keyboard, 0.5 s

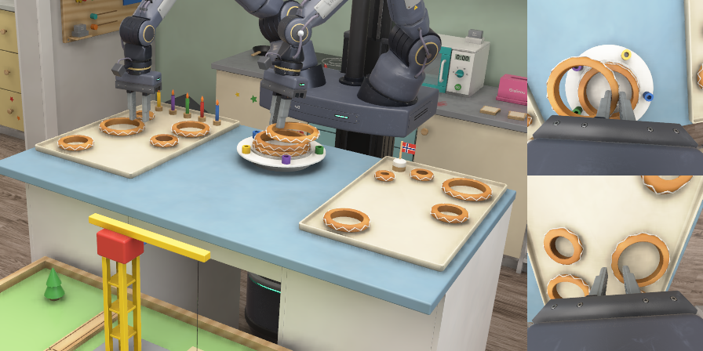R -296 652 1925, 0 100 1, -94 0 35, 27. L 61 606 1787, -13 98 -12, -67 0 74, 14. Base. Camera 704, 2 39 92, 100 -5 0

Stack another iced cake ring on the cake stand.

L> a20 f6 w34 x5
